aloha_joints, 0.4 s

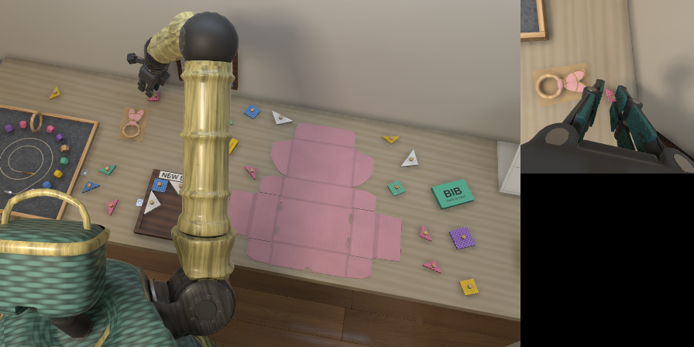R joints 132 17 8 97 -6 -22 -43, 845 -255 892, 27 22 -94, 62 -78 -1, 22. Torso joints 606. Base. Camera -234 -212 2251, 44 -18 -88, -33 -94 3
[2.310, 0.302, 0.134, 1.689, -0.106, -0.385, -0.749, 0.19, 0.606, 0.000, 0.000, 0.000]

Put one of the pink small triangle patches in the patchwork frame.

[2.221, 0.345, 0.179, 1.612, -0.130, -0.370, -0.806, 0.19, 0.606, 0.000, 0.000, -0.001]
